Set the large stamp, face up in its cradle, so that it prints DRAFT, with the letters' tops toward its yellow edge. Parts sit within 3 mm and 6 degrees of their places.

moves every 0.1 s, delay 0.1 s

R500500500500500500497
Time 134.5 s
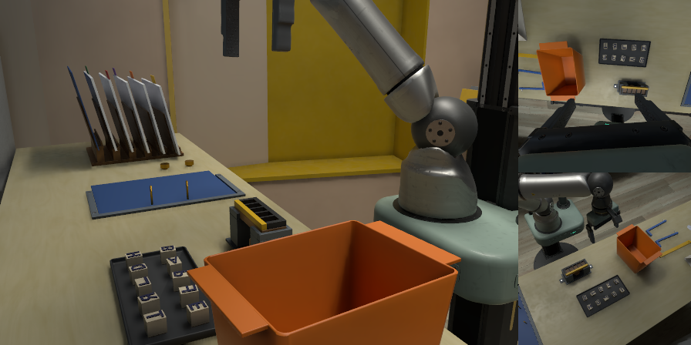C516 R498505397497599489449508586110e528471486

R499501500500503500500
R498503500500507501496
R497506499499512502500
R496507499499516503497
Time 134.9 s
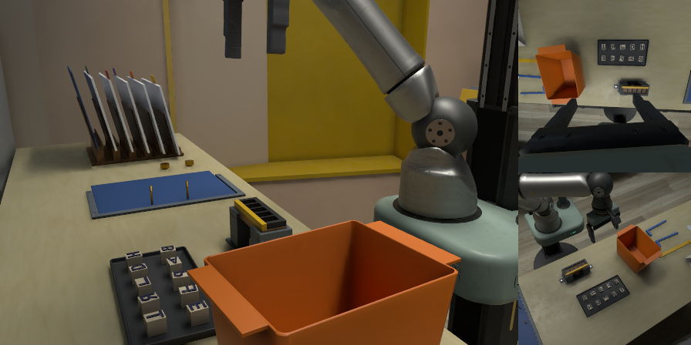C516 R497506396495599489456508589103e529470486

R494508499499518503500
R494509499500518503496
R493510500500518503500
R494509499500519503497
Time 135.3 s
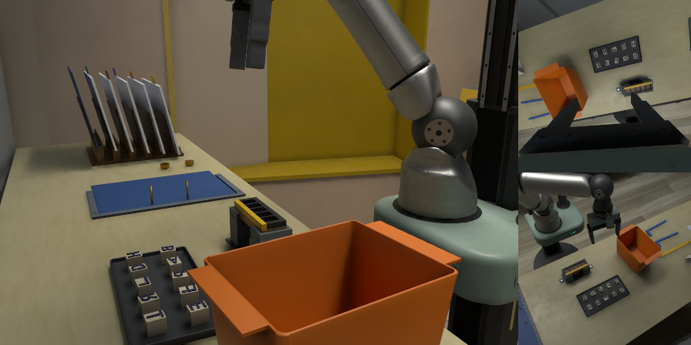C516 R495510396488599490481507598096e533466486

R494509500500519503500
R494509499500518503496
R493509500500518503500
R494510500501518503497
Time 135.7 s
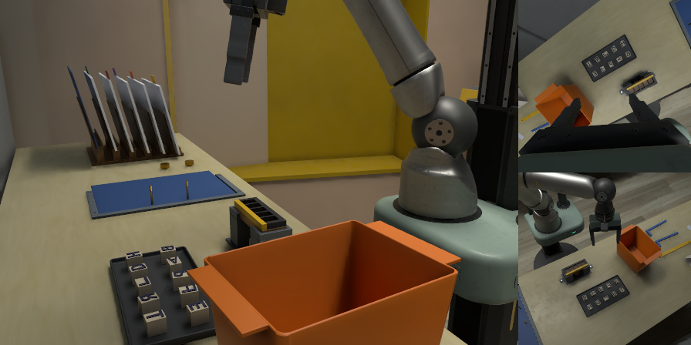C516 R492514396481598495509507599089e538462482

R494510500501518503500
R494509500501519503497
R494509500501519502500
R494509500501518502496
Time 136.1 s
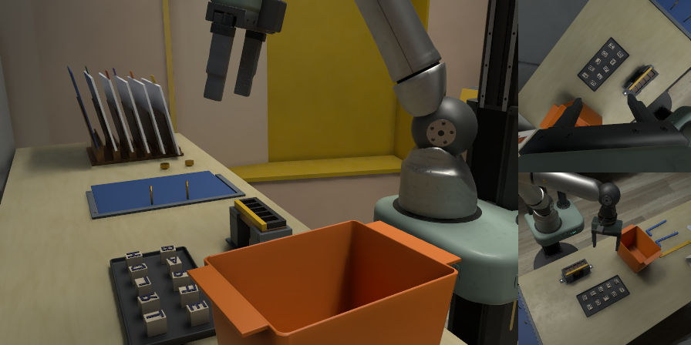C516 R489518396477597502537507593083e542459477

R494509500502518503500
R495509500502518503497
R495509500502518502500
R495509501502519502496
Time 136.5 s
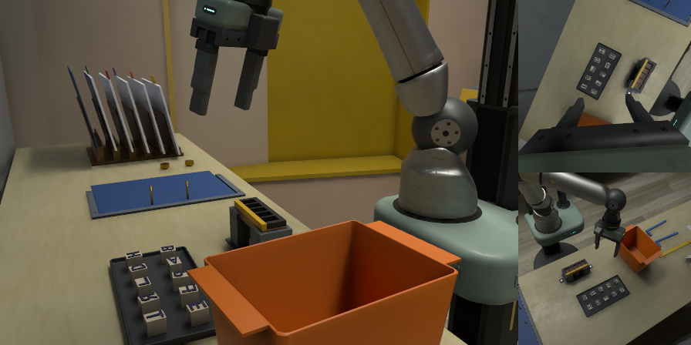C516 R487523396475596512561506579076e542459470

R495510501502519502500
R495510501502518501497
R495509500503518501500
R496509500503518501496
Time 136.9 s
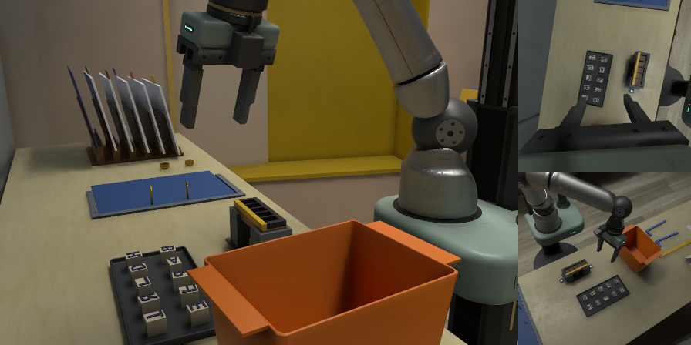C516 R484527396478595522581505558069e539460465

R496509500503519501500
R495510501503519501497e484511490
R496510500503518501500e482513492
R496509500503518501497
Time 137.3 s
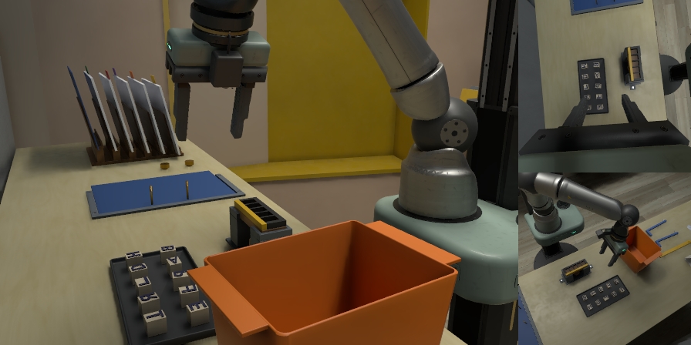C516 R483531396484594532594505533062e533465459

R496509500503518501500
R497510500502518500496
R497509500502519500500e486514491
R497509500503519499497e485515490
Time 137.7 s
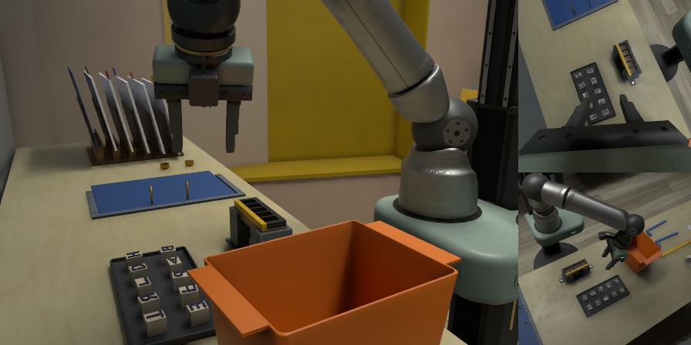C516 R481535396494592538600505505055e527470454

R496510500503518499500e485515490
R497510499503518499496e483517493
R497510499503519499500e481521496
R497509499503519499497e481522497
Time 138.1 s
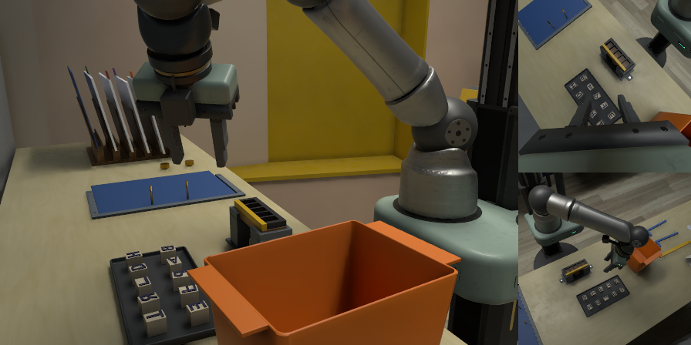C516 R480539396507590543597504477048e520477451

R497509499502518499500e482521498
R497509498502518499496e484520498
R497509498502519498500e485520498
R497510498502519498497e486520498
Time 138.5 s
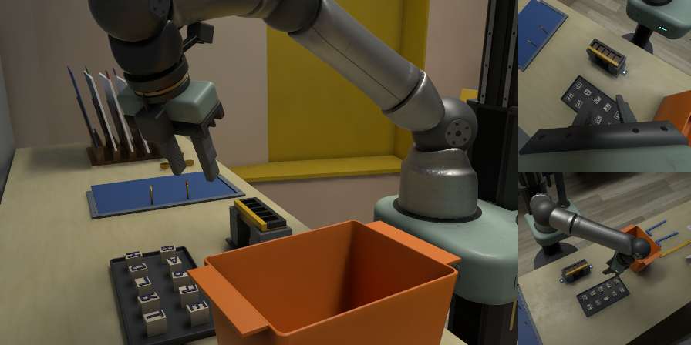C516 R478543396521588542587503450041e512486450

R497510499502518498500e488518499
R497509498502518498497e490516499
R497509497502519498500e491514499
R497509497502519498500
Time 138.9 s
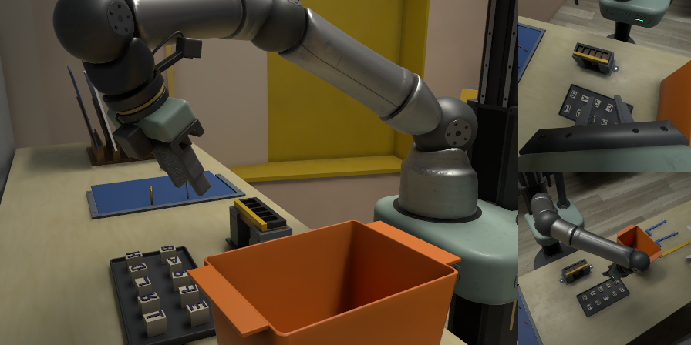C516 R477547395535586537569503428035e507494449

R497509497501518497500
R497510497501518497500
R497510497501519497500
R497509497501519497500
